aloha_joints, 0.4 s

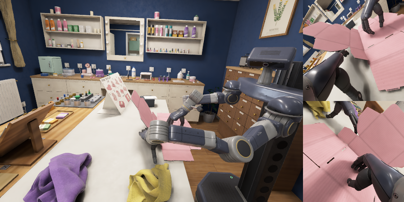R joints 10 78 -68 93 45 -94 58, 509 35 819, 0 0 -100, 98 22 0, 37, tips 15 22 124, 21 73 126, 3 74 126, -12 73 121, -28 75 109. L joints 25 83 -42 26 90 -94 -78, 656 224 819, 4 -18 -98, -23 96 -19, 96, tips 15 37 106, 19 -131 106, 4 -131 108, -13 -131 105, -31 -124 85. Torso joints 361. Base. Camera 667 797 1251, 0 -95 -32, -100 -1 5
[0.434, 1.442, -0.725, 0.447, 1.568, -1.637, -1.355, 1.00, 0.015, 0.037, 0.106, 0.019, -0.131, 0.106, 0.004, -0.131, 0.108, -0.013, -0.131, 0.105, -0.031, -0.124, 0.085, 0.179, 1.361, -1.189, 1.631, 0.786, -1.644, 1.015, 0.38, 0.015, 0.022, 0.124, 0.021, 0.073, 0.126, 0.003, 0.074, 0.126, -0.012, 0.073, 0.121, -0.028, 0.075, 0.109, 0.361, 0.000, 0.000, 0.000]

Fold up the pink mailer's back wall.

[0.468, 1.418, -0.737, 0.528, 1.550, -1.630, -1.298, 1.00, 0.015, 0.036, 0.106, 0.021, -0.130, 0.107, 0.004, -0.130, 0.108, -0.013, -0.131, 0.105, -0.030, -0.124, 0.084, 0.179, 1.362, -1.188, 1.631, 0.787, -1.644, 1.014, 0.60, 0.015, 0.007, 0.124, 0.021, 0.087, 0.125, 0.004, 0.087, 0.125, -0.012, 0.087, 0.121, -0.028, 0.089, 0.109, 0.361, 0.000, 0.000, 0.000]
